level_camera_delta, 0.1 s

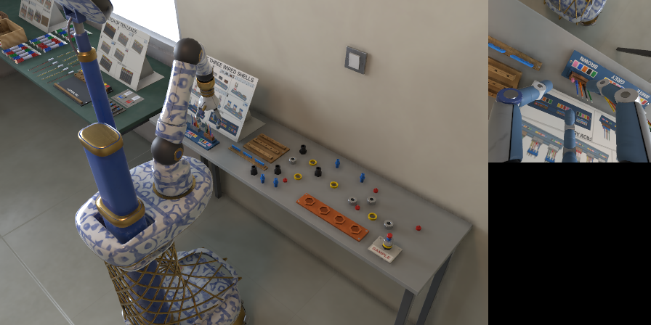R -193 1206 1657, 3 100 0, -69 2 72, 60, tips 0 -39 147, 33 19 146, -33 19 146. Base. Camera 2099, -3 66 75, 100 4 0

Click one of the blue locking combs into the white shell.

R528480488502514500505t500498500i503501500m497501500
